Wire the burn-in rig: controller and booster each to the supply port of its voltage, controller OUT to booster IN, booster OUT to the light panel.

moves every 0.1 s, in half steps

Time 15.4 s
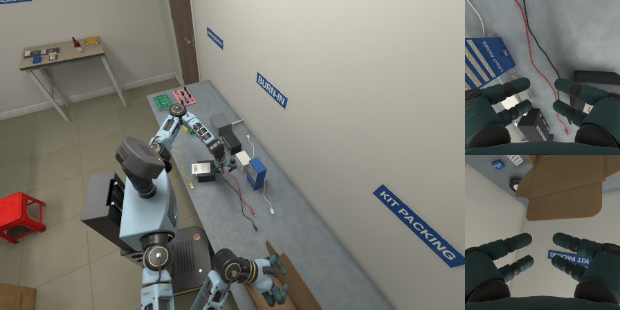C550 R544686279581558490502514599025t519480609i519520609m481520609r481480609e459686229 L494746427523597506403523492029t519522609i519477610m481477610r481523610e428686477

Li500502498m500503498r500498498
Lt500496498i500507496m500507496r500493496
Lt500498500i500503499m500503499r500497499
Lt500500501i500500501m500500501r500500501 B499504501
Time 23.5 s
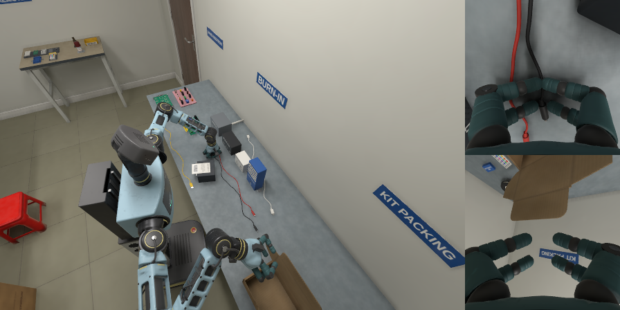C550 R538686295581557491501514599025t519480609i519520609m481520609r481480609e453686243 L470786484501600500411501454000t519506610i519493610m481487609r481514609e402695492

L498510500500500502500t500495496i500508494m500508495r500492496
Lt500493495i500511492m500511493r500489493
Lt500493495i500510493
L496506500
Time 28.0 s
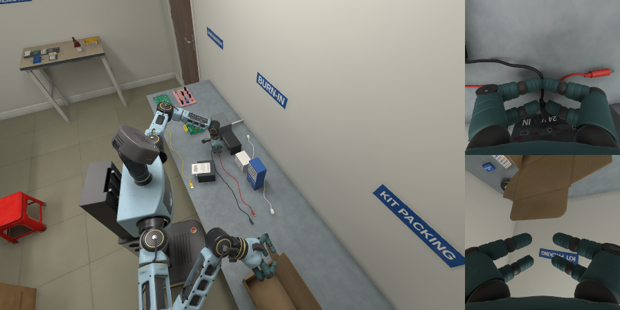C550 R538685295581557491501514599025t519480609i519520609m481520609r481480609e453686243 L475777491500600500472500596000t519506609i519493609m481489608r481512609e403695492

L512500507m500506496
L519500511r500494496e522494503
L521498511
L519496511
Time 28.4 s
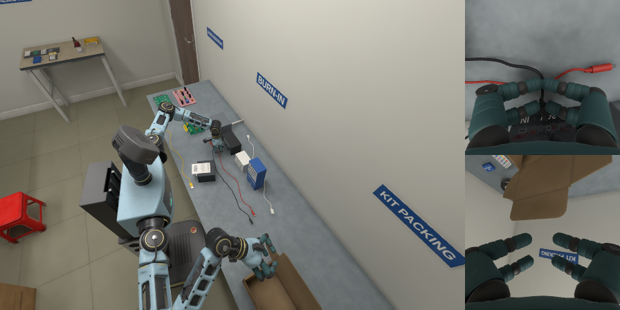C550 R538685295581557491501514599025t519480609i519520609m481520609r481480609e453686243 L477777492500600500471500596000t519506609i519493609m481489608r481512608e406694492

L516498509
L512498509
L512498507
L510498506
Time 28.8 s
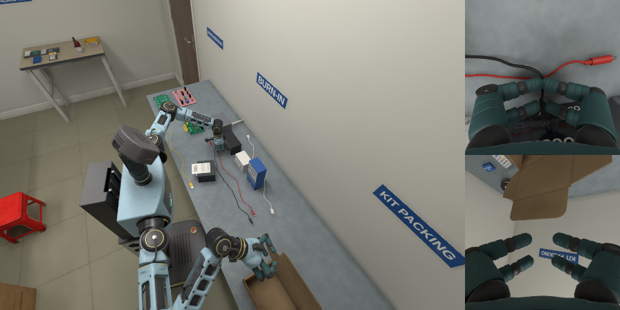C550 R538685295581557491501514599025t519480609i519520609m481520609r481480609e453686243 L480777494500600500471500596000t519506609i519493609m481489608r481512608e408694492

L508498504
L508498504
L508498504
L510498506
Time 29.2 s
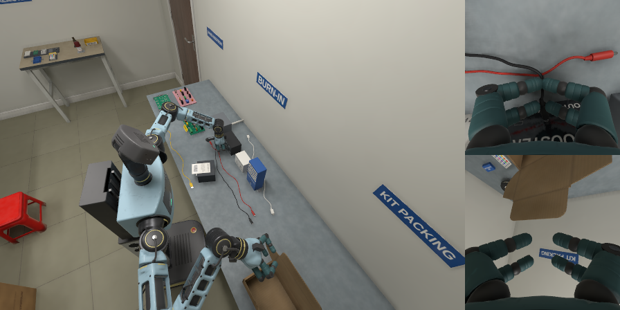C550 R538685295581557491501514599025t519480609i519520609m481520609r481480609e453686243 L481777494500600500471500596000t519506609i519493609m481489608r481512608e410694492

L510500506t500494496i500508494m500507496r500493496
L512500505t500493495i500510492m500508494r500492494
Lt500493494i500511491m500510493r500491493
L510498506t500492493i500512490m500511492r500490492
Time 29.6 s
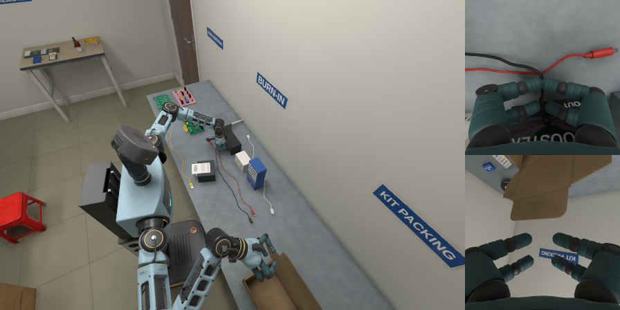C550 R537685295581557492501514599025t519480609i519520609m481520609r481480609e453686243 L482777495500600500471500596000t519505609i519493609m481489608r481511608e411694492

Lt500491493i500513489m500512491r500489492
Lt500491492i500514488m500513490r500488491
L508500504
Lm500512491
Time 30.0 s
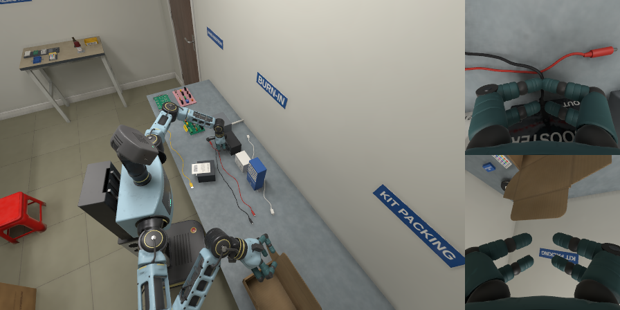C550 R537685295581557492501514599025t519480609i519520609m481520609r481480609e453686243 L482777495501600500471500596000t519505609i519494609m481490608r481511607e411694492

Lt500491493
L504500502t500493494i500512490m500511492r500490493
L500502500t500499497i500504495m500505496r500495497
L498502498t500507499i500495499m500498500r500502500
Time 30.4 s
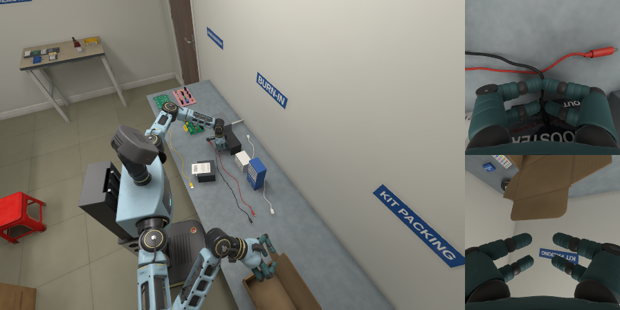C550 R537685295581557491501514599025t519480609i519520609m481520609r481480609e453686243 L482777495501600500471500596000t519506608i519493609m481489608r481511608e411694492

Lt500510500i500491500m500495501r500504501
L496500498t500509501i500490501m500495501r500504501
L490502494t500505501i500494501m500496501r500504501
L484502493m500499501r500502501
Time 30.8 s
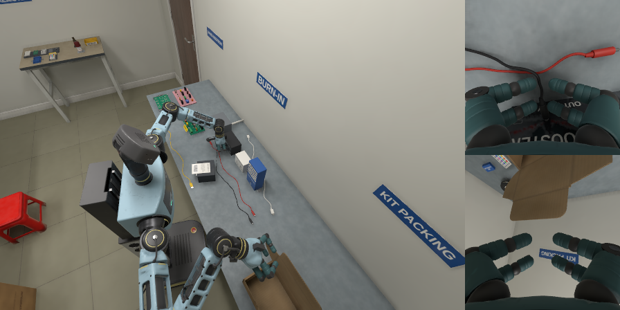C550 R538686295581558491501514599025t519480609i519520609m481520609r481480609e453686243 L482777495500600500471500596014t519515609i519485609m481485609r481515609e410694492

L482502491
L484502493r500499500
Lr500499500
hold
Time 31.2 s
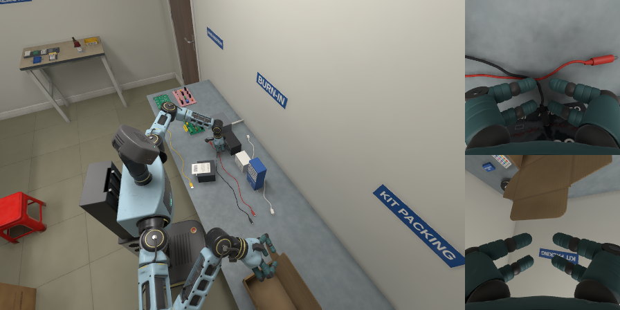C550 R538685295581557491501514599025t519480609i519520609m481520609r481480609e453686243 L480778494500600500471500596014t519515609i519485609m481485610r481515609e408694492

hold
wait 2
Lt500495500i500505500m500505499r500495500
hold
Lt500495500i500505500m500505500r500495500
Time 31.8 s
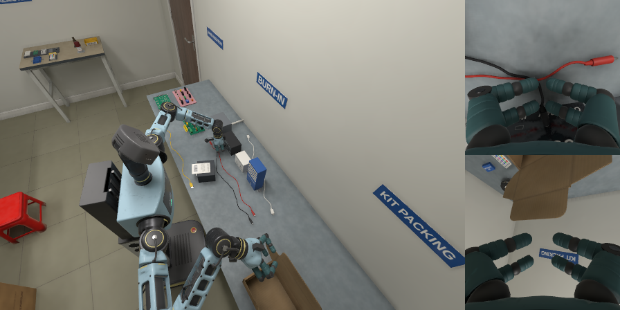C550 R538685295581557491501514599025t519480609i519520609m481520609r481480609e453686243 L480778494500600500471500596007t519511609i519488609m481489609r481511609e408694492

Lt500495500i500505500m500505500r500495500
Lt500495500i500505500m500505500r500495500
Lt500495500i500505500m500499500r500500499
Lt500495500i500505500m500499499r500501499
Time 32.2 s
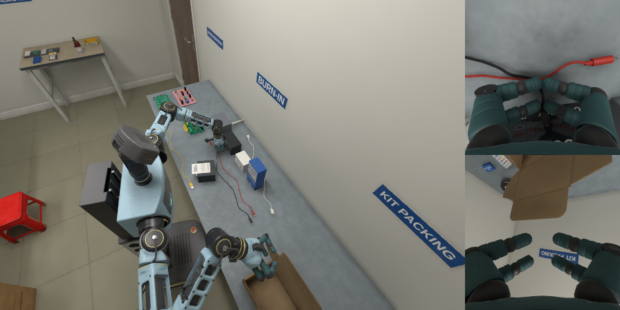C550 R538685295581557491501514599025t519480609i519520609m481520609r481480609e453686243 L480778494500600500471500596000t519506609i519493610m481489610r481510609e408694492

Lt500495500i500505500
Lt500495499i500506499
L500498500t500495499
Lt500497497i500504496m500503499r500498499
Lt500493494i500510491m500509495r500492495
L500498500t500489489i500516484m500514489r500486489
Lt500488488i500519481m500516486r500484486
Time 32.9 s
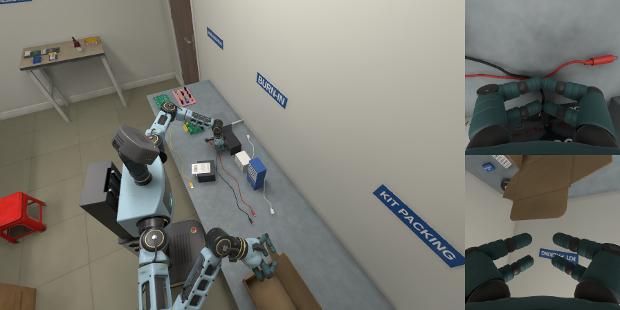C550 R538685295581557491501514599025t519480609i519520609m481520609r481480609e453686243 L480778494500600500471500596000t519504610i519493610m481493607r481507607e408694492

Lt500490491i500517485m500511491r500488490
Lt500490491i500517485m500512490r500487489
hold
L500496500t500489491i500518484
L502490500i500518483m500513489r500486488
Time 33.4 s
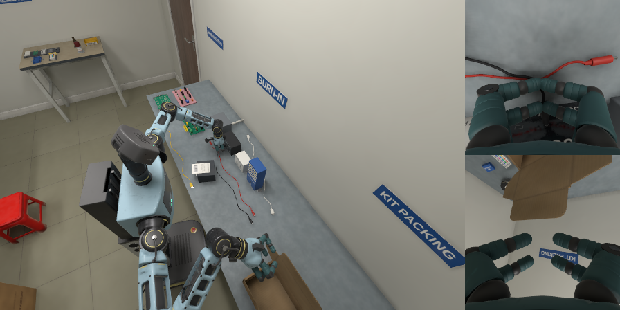C550 R538685295581557491501514599025t519480609i519520609m481520609r481480609e453686243 L480778494500600500471500596000t519503609i519494610m481494607r481507608e408694492

L504488502t500489490r500486487
L508490502t500488490i500519482m500513488r500485487
L512492503r500485486
L516494505m500513488
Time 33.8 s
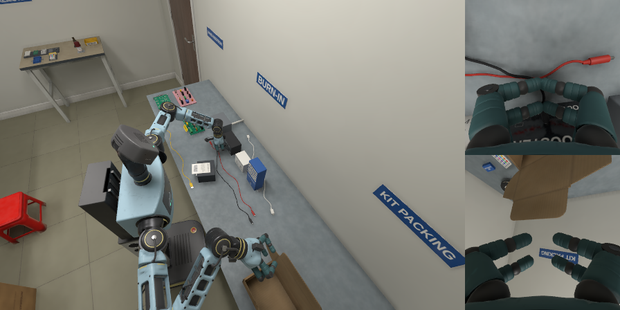C550 R537685295581557491501514599025t519480609i519520609m481520609r481480609e453686243 L480777494500600500471500596000t519503609i519494610m481494607r481507608e409694492

L518496507
L518496507
L520498507
L516498505
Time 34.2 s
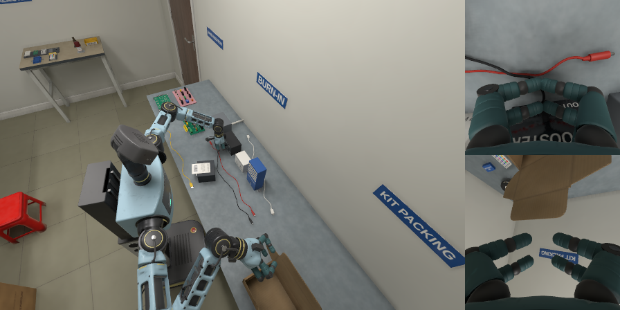C550 R537685295581557491501514599025t519480609i519520609m481520609r481480609e453686243 L481777495500600500471500596000t519503609i519494610m481494607r481507609e410694492

L516496505500502500500
hold
hold
hold
L508498504
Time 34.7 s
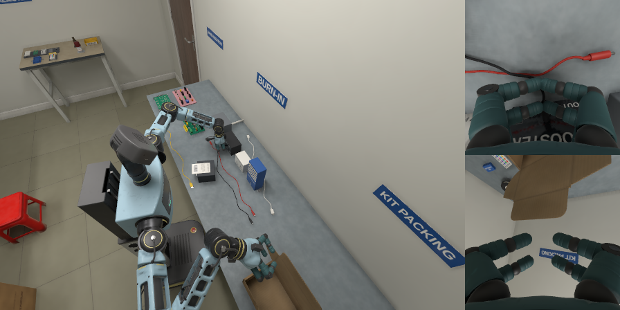C550 R537685295582557492501514599025t519480609i519520609m481520609r481480609e453686243 L481776495499600500472500596000t519503609i519494610m481494607r481507609e411694492

L502498500
L498498498
L496498496
L496498496
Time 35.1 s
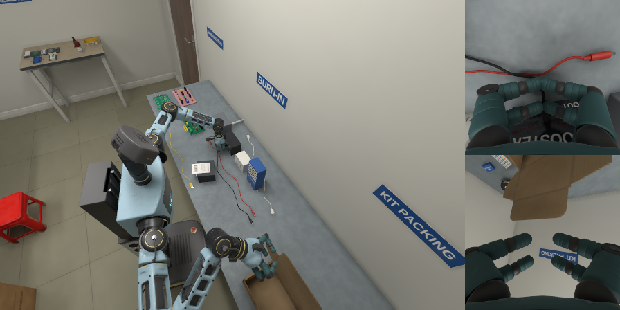C550 R538685295581557491501514599025t519480609i519520609m481520609r481480609e453686243 L481777494500600500471500596000t519503609i519494610m481494607r481507609e409694492

L496498496
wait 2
Lt500489490
Lt500495494i500512488m500507493r500491490
Lt500508499i500497496m500495499r500503497
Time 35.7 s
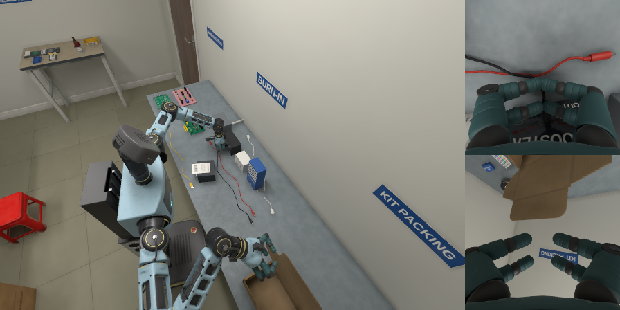C550 R538685295581557491501514599025t519480609i519520609m481520609r481480609e453686243 L481777494500600500471500596000t519504608i519494609m481494607r481508609e409694492

Lt500516500i500487499m500486502r500512500
Lt500516501i500485500m500484503r500514501
Lm500488503
Lr500506501
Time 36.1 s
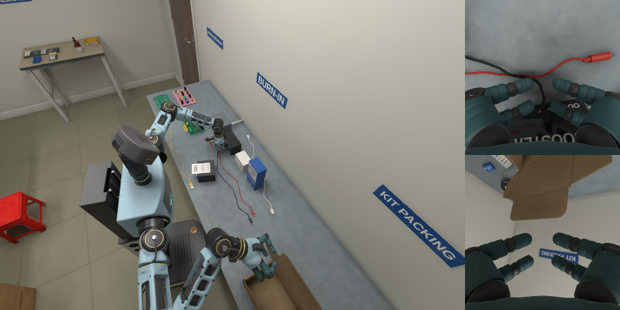C550 R538685295581557491501514599025t519480609i519520609m481520609r481480609e453686243 L480776494500600500472500596024t519520609i519481609m481480609r481520609e409694492

hold
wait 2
L496496498
L494480498
L490458496502500498500
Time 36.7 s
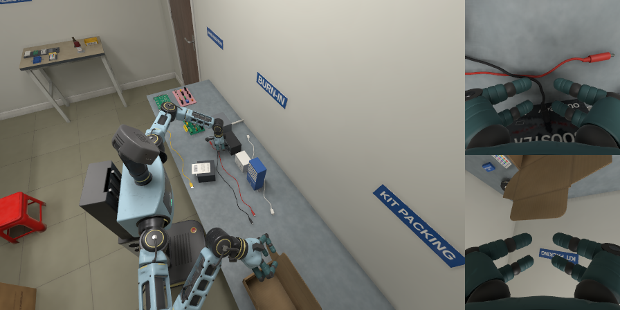C550 R538685295581557491501514599025t519480609i519520609m481520609r481480609e453686243 L480776494500600500472500596026t519521609i519479609m481479609r481521609e408694492

L484430499516498489500
L478410505531496479500
L475410521546494466500
L472424539556494457500
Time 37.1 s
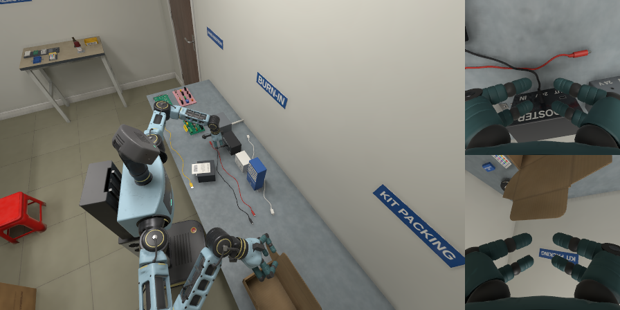C550 R538686295581557491501514599025t519480609i519520609m481520609r481480609e453686243 L478764495509599513470490595026t519521609i519479609m481479609r481521609e398692492

L471442559562492451500
L469458576564492451500
L468470588556492455500e413506470
L470482593546492462500e429506471
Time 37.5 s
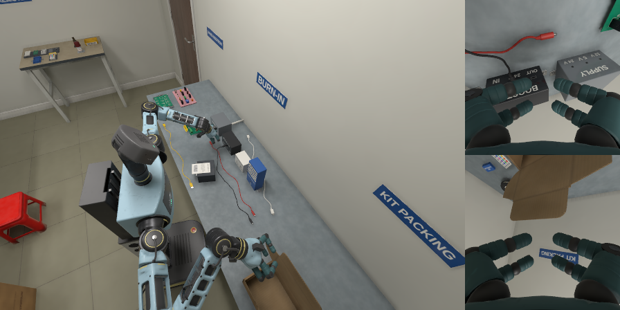C550 R538685295581557491501514599025t519480609i519520609m481520609r481480609e453687243 L474756507532583545460469586026t519521609i519479609m481479609r481521609e382692488

L474490579531494473500
L479496561517496483500
L486498535
hold
